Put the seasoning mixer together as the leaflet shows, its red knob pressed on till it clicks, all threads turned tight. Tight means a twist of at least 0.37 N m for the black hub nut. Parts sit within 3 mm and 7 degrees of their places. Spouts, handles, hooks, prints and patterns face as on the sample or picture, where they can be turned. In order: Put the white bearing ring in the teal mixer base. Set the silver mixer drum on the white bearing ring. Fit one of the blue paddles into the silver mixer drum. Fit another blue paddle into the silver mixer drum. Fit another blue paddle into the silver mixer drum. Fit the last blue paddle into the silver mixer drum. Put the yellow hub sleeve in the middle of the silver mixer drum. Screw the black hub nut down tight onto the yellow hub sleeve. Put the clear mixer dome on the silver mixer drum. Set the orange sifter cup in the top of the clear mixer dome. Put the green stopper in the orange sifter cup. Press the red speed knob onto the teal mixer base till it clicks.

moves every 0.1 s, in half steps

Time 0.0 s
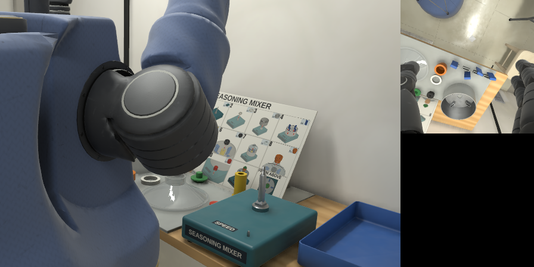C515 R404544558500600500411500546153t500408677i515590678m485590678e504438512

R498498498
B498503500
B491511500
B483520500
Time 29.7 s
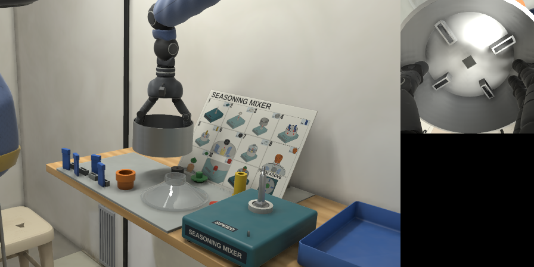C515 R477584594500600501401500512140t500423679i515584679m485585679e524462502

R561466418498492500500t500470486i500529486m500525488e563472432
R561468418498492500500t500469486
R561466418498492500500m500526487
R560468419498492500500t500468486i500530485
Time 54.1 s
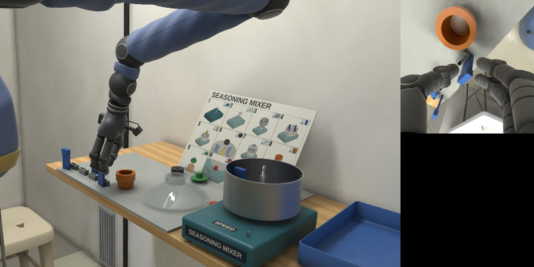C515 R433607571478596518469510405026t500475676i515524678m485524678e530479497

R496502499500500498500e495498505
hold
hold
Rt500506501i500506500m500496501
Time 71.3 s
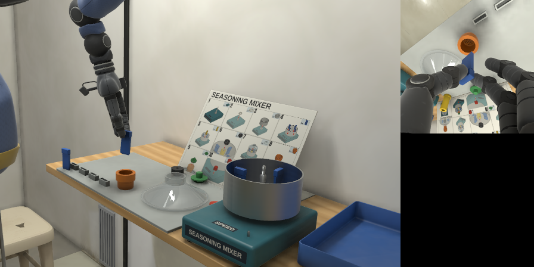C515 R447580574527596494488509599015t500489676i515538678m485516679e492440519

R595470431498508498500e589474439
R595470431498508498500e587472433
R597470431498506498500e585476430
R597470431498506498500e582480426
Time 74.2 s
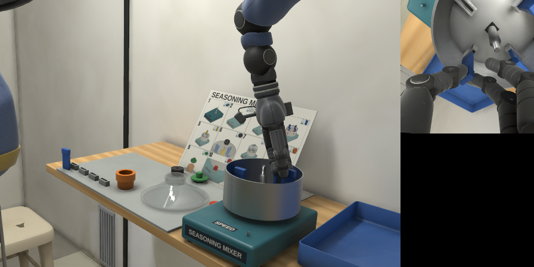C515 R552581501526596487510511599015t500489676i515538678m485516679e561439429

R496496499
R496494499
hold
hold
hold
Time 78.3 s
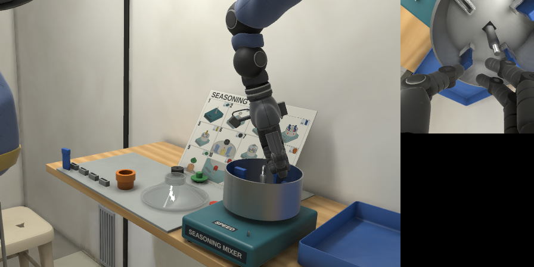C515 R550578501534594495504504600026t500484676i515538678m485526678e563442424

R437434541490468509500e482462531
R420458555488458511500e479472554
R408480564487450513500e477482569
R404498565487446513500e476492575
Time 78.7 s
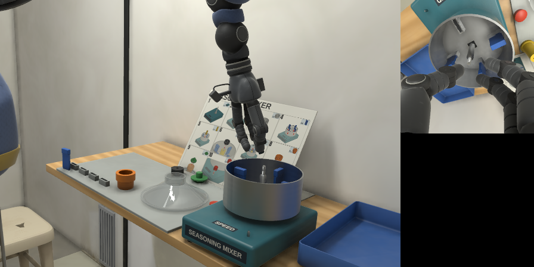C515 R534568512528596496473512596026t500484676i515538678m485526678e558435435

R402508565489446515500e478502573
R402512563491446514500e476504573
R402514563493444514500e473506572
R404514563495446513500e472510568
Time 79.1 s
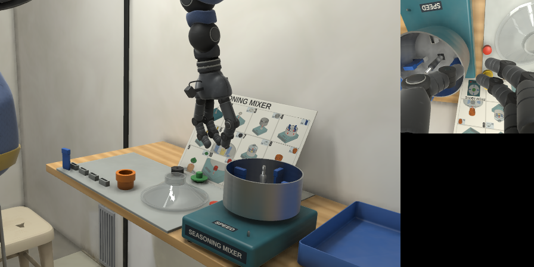C515 R513571526520598498436514575026t500484676i515538678m485526678e552434453

R402514565495446513500e472512568
R402514565495444513500e470514568
R404514565497444513500e469516564
R404514565499444513500e467516563
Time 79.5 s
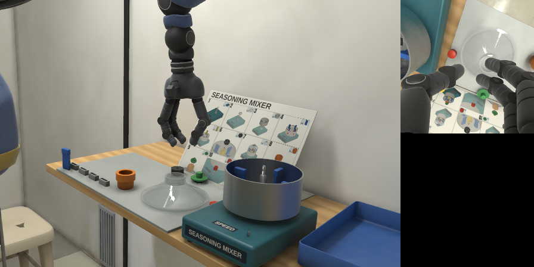C515 R492575541511599500409510541026t500484676i515538678m485526678e543435470

R404514565501444512500e463516564
R404514565503444512500e461516562
R402516565503444512500e460518560
R402516563505444511500e458518559
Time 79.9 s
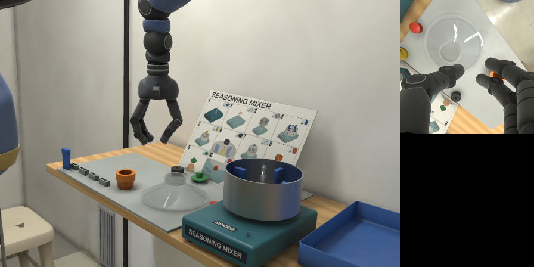C515 R471579556502600503400502500026t500484676i515538678m485526678e533438485

R406514564507446511500e457520557
R406514564507446511500e454522558
R402514565509444510500e451522556
R404514565510444510500e449522555
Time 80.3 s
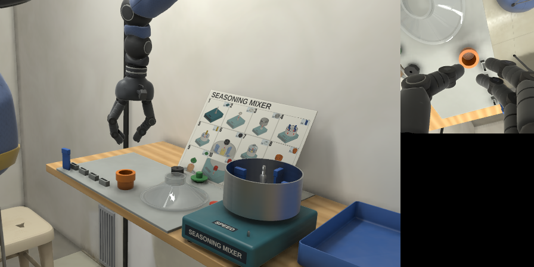C515 R450582570492600505409495459026t500484676i515538678m485526678e521441499

R404514565510444510500e446522553
R404514565512446508500e446522551
R404514565514446507500e440526553
R406514564514446507500e439522549
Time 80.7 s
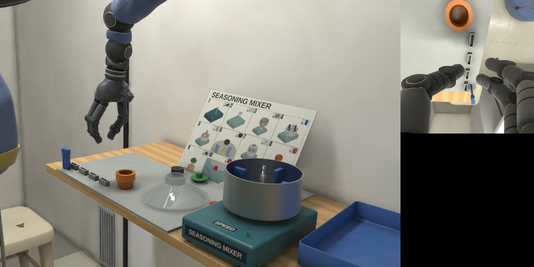C515 R429586584484598507434495425026t500484676i515538678m485526678e508444511

R406516564516446509500e437524547
R404514567516446509500e436524545
R406514564518448506500e434526544
R415518558518454506500e437528539
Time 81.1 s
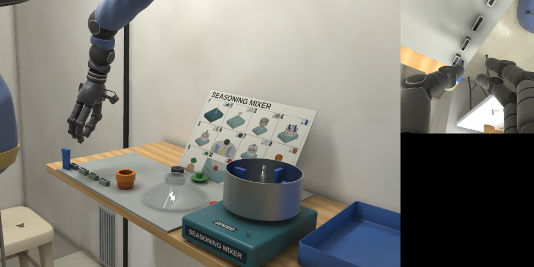C515 R408590599475596509470502405026t500484676i515538678m485526678e492448521

R427522549515460505500
R454522533511474504500
R475520516509486502500
R493510506
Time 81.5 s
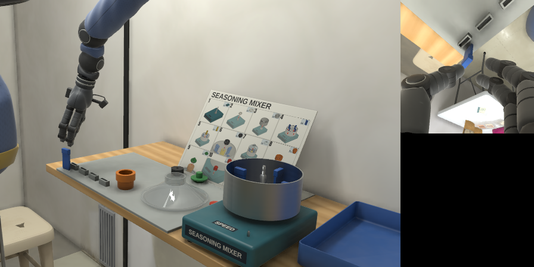C515 R397595607471595511492509401026t500484676i515538678m485526678e483453526

hold
R500498498
hold
R498498498500500500500
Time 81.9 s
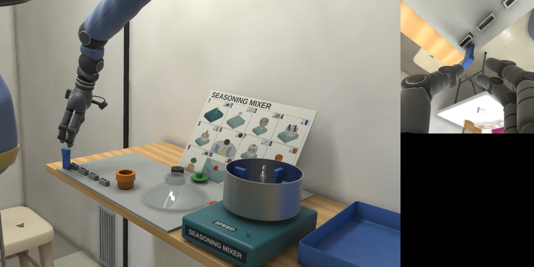C515 R397595607470595512492510401026t500484676i515538678m485526678e483453526

hold
R498506500500498498500t500491501i500485500m500497500
R496522501501496496500
R496536499501496494500t500493500
R496544499
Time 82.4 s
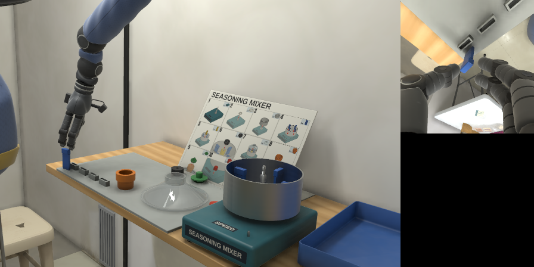C515 R397600607472595511495510401026t500476677i515525678m485524678e480456528

R498540500502498498500
R498528498
R498514498
hold
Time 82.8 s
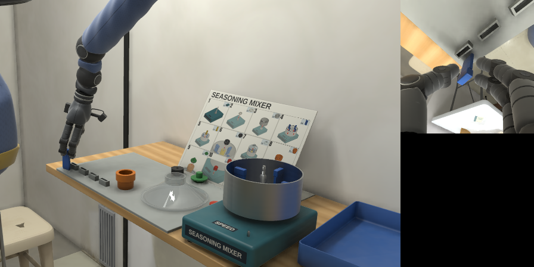C515 R397607607473596511496510401026t500475676i515524678m485524678e479461529

hold
R498498498
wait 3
R500500498
hold
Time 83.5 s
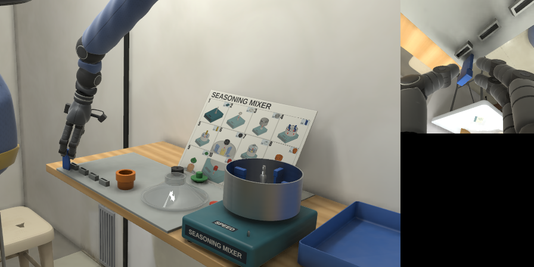C515 R397607607473596511496510401026t500475676i515524678m485524678e479461529

hold
hold
Rt500505502i500506500m500495501
hold
Rt500506501m500495500
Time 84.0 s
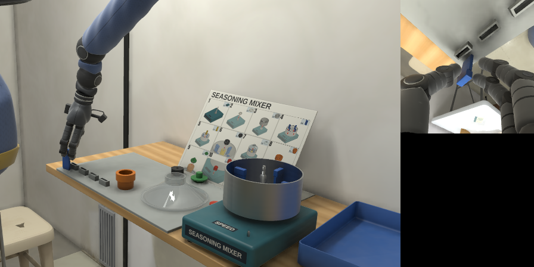C515 R397607607473596511496510401022t500479678i515528678m485520679e479461529

Rt500509499i500506500m500493499
Ri500506500m500493499
Ri500506500m500493499
Rt500504499i500507500m500492498
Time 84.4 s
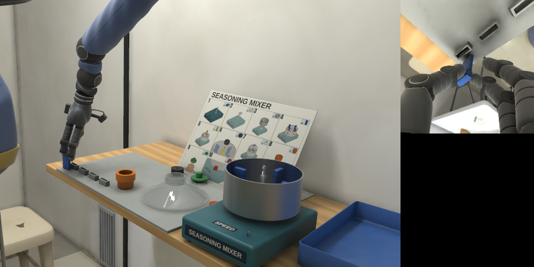C515 R397607607473596511496510401017t500486678i515535678m485515679e479461529

Rt500505498m500491497
Rt500507497m500490497
Rt500509496m500490496
Rt500511496
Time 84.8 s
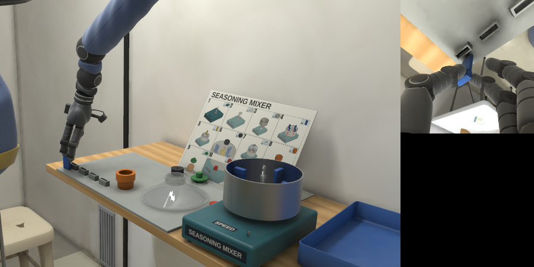C515 R397607607473596511496510401017t500487677i515539678m485514679e479461529

Rt500512495
R498496498
R498484498e494492501
R500468498e496478499
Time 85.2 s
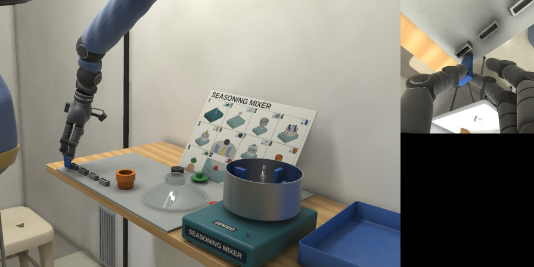C515 R397605607473596511496510401016t500489676i515539678m485515679e479460529

R512450489500496498500
R527438475500490498500
R556440457499482496500
R578452437499476496500e571464459
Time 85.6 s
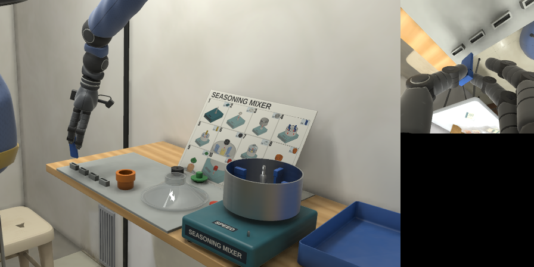C515 R406593600474596509505511401016t500489676i515539678m485516679e485448524

R590460428499472496500e585472450
R598464426499468494500e588478445
R594466427497468495500e582480445
R594466425497468497500e575476442
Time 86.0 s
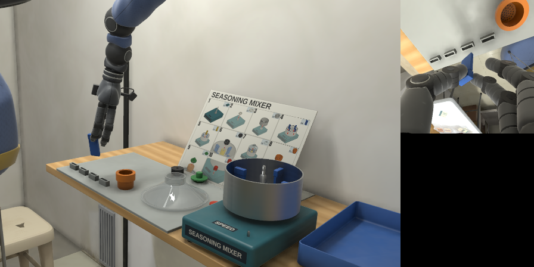C515 R427586584476597503528510405016t500489676i515539678m485516679e504442512

R594464425497468497500e578484437
R591466424497468497500e570480437
R596466425497468497500e573488432
R596466425497468497500e568490431
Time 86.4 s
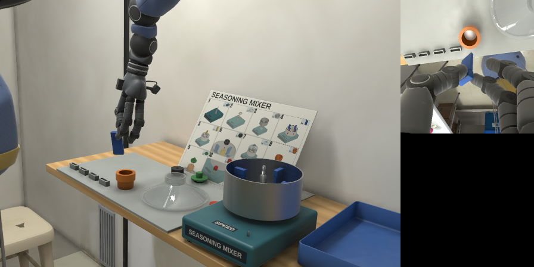C515 R448579567478598498550509414016t500489676i515539678m485516679e521436497

R594466425495468497500e564490430
R594466427495468497500e562494429
R596466425496468499500e563502424
R594466425496468499500e562504420
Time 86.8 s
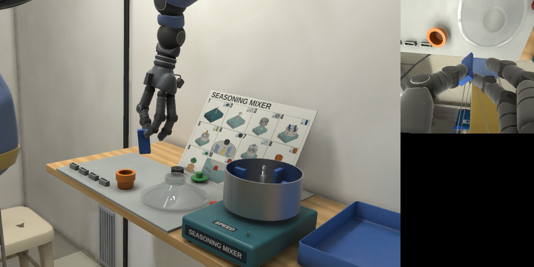C515 R470572551480598491569508428016t500489676i515539678m485516679e536434479

R594466425496468499500e550494423
R596466427496468499500e552504421
R596464425496468499500e546502422
R594466425496468501500e532484425
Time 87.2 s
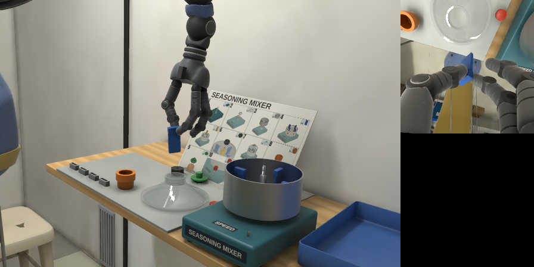C515 R491565535483597486584507446016t500489676i515539678m485516679e548434460

R594464427496468501500e523472429
R596466425494468501500e519472432
R594468425494468501500e516476435
R596474425494468501500e514480437
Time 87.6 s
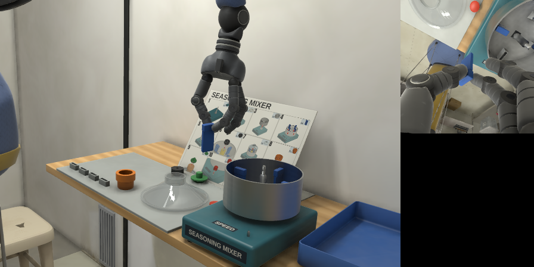C515 R510559520485597480593508465016t500489676i515539678m485516679e553428443

R596490425495468503500e512488446
R593508430495470503500
R575536442494476501500
R552560459496482501500
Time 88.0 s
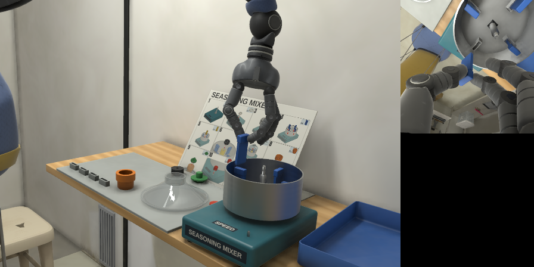C515 R530563504486596474599510487016t500489676i515539678m485516679e557428432

R528582477
R508584492498496498500
R500566498e511550520
R496540499e513548505
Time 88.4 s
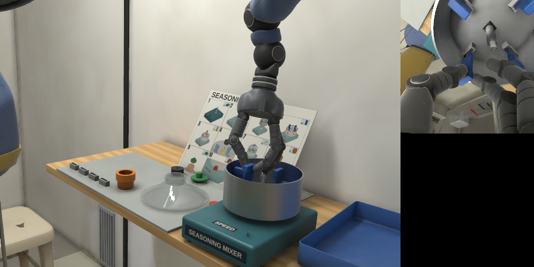C515 R533579503487595472599510490016t500489676i515539678m485516679e559437435

R497516497e513534493
hold
hold
hold
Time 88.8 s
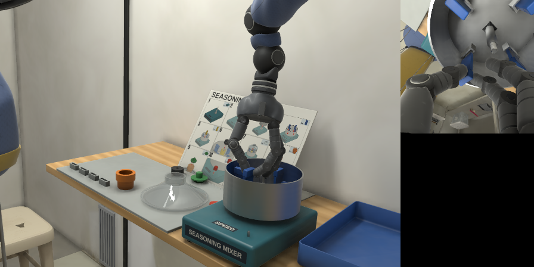C515 R533581502487595473599510490016t500489676i515539678m485516679e561441434

hold
hold
hold
R496496499
hold
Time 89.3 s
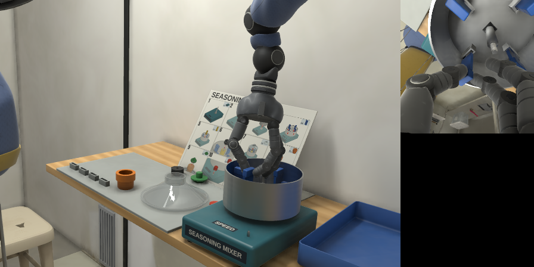C515 R533581502487595472599510490016t500489676i515539678m485516679e561441434

hold
hold
R496500501499498496500
R494502501494496493500
R490506500492494494500
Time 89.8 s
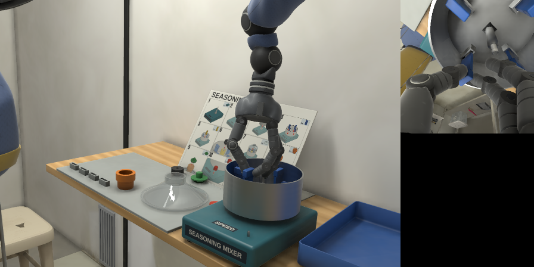C515 R533581503490595471599508491016t500489676i515539678m485516679e560441438

R490508502495496495500
R494508499497498497500
R498506498
R498506498500500498500
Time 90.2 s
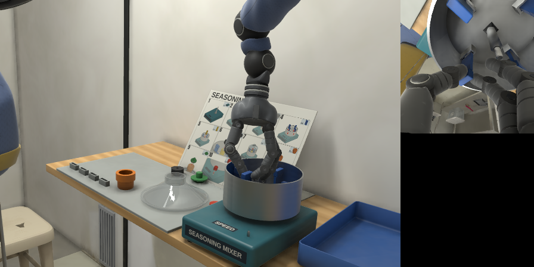C515 R532584503493594468600505493016t500489676i515539678m485516679e558441442

R498506498
R496506501
R496506501
R496506499
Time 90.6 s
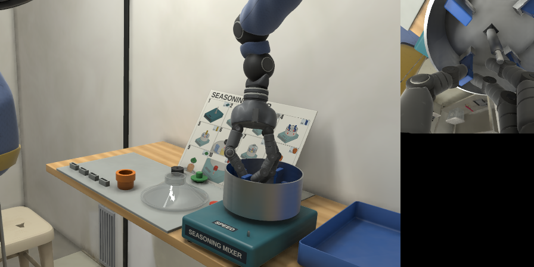C515 R532586503494594467600504493016t500489676i515539678m485516679e558443443

R497508497
R498508498
R498506498
R498506498
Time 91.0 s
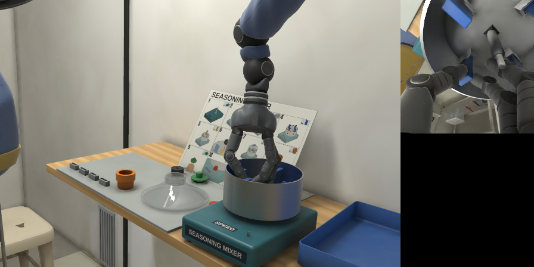C515 R532588503493594467600504493016t500489676i515539678m485516679e558444444

R498506498
R496504499
hold
hold
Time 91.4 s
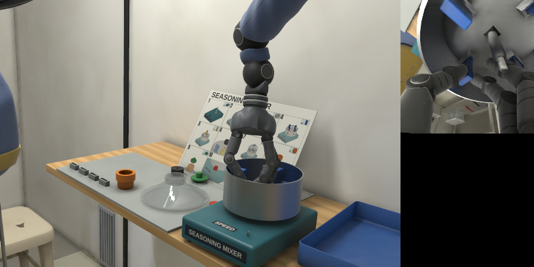C515 R532589503493594467600504493016t500489676i515539678m485516679e559445444

Rt500495500m500505500
Rt500494499m500504499
R498498500m500504499
Rt500495500m500505500
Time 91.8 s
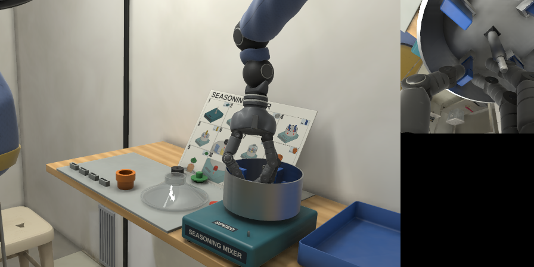C515 R532589503494594468600504493023t500484675i515539678m485519678e559445444

Rt500499501m500506500
Rt500501501m500506500
hold
hold
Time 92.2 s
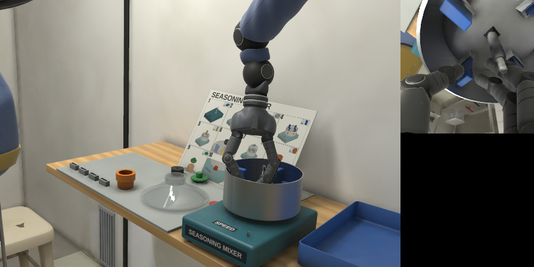C515 R532589503494594468600504493026t500484676i515539678m485526678e559445444

hold
R498484498
R498470498
R496464499
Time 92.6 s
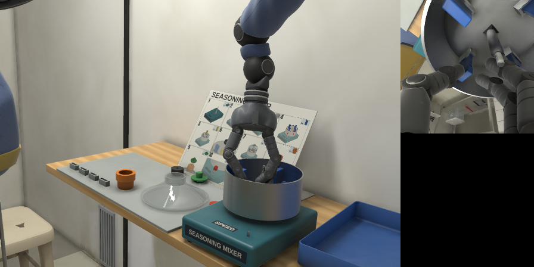C515 R532586503494594468600504493026t500484676i515539678m485526678e559443443

R496470499e496484499
R498482498
hold
hold
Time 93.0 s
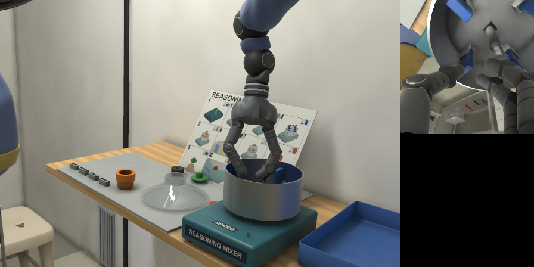C515 R532583503494594468600504493026t500484676i515539678m485526678e558441442

hold
R496482501t500487501i500489500m500502500
R497464503500502498500t500478501i500497500m500510500
R498442517503516493500t500477500i500503500m500514500
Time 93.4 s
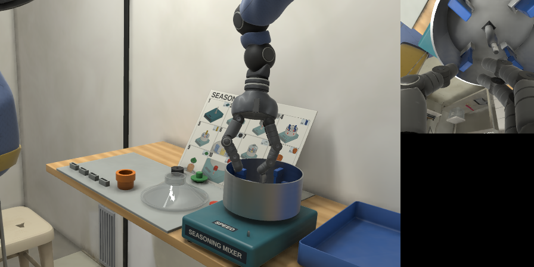C515 R532578503494595468600503491041t500469677i515534679m485531678e558439441

R497432531504532489500m500511500
R498440548505546485500
R501462559506554482500
R502480563506558482500e493504524
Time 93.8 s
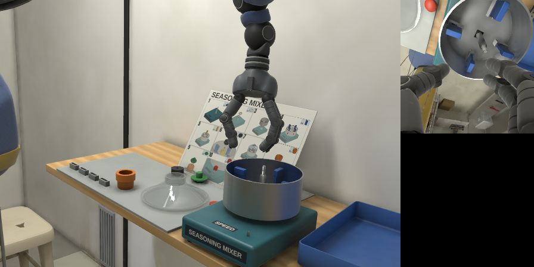C515 R533568515495596474590493456058t500459677i515540679m485539678e557435441

R500490564506560482500e494506526
R500496562509560484500e496514526
R500500562509560484500
R499504560509560486500
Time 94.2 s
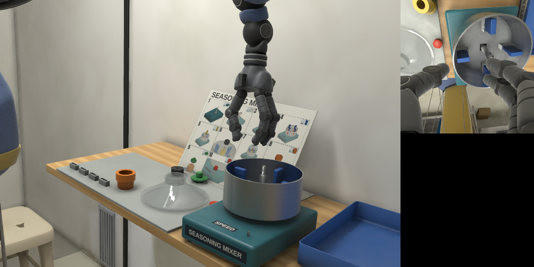C515 R533568529496598481560487421059t500459677i515540679m485539678e555437447

R500506562509560488500
R502510561509560488500
R502514561510560490500
R500520562510560490500e497530525
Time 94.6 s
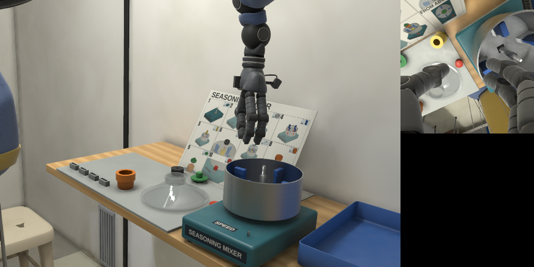C515 R535571543497599489517490402059t500459677i515540679m485540678e555443453

R499526558510560491500e496534528
R500536562513562493500e498544527
R499550560511560493500
R499568551509550496500
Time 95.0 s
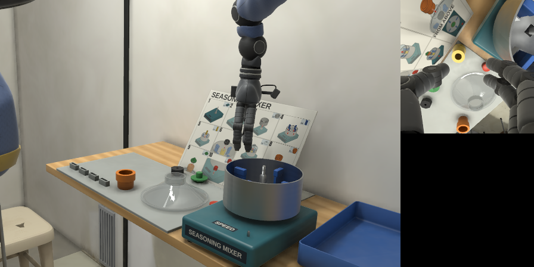C515 R535581557499600497472496404059t500459677i515540679m485540678e553451460

R498580537507540496500
R500568518506522499500
R497540505504506499500
R496516499
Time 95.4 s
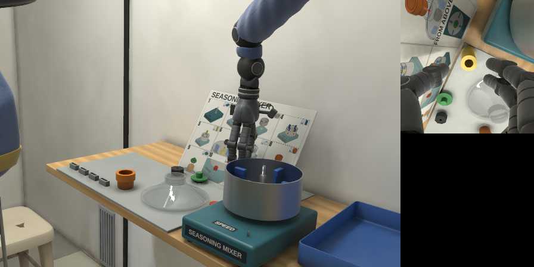C515 R535594561499600499459499409059t500459677i515540679m485540678e553461464

hold
R497498497
hold
hold
